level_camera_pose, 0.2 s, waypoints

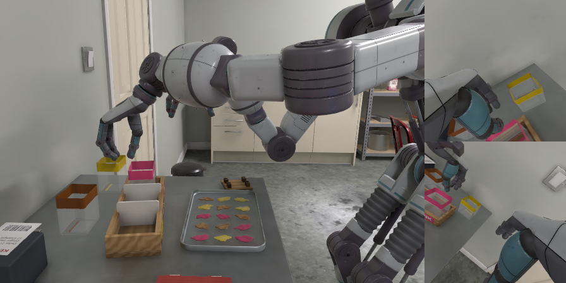R -74 208 1193, 0 100 0, -99 0 -10, 119, tips 21 -14 152, 30 130 154, 6 130 155. L -252 273 913, 0 100 0, 100 0 3, 22, tips 21 -37 153, 30 -79 155, 6 -79 154. Base. Camera 418, 0 26 97, 100 0 0
R481552548500600500401500490119t500500500i500500500m500500500 L437568478500600500600500503022t500500500i500500500m500500500 B500500500

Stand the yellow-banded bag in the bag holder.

L428570487500600500600500500022
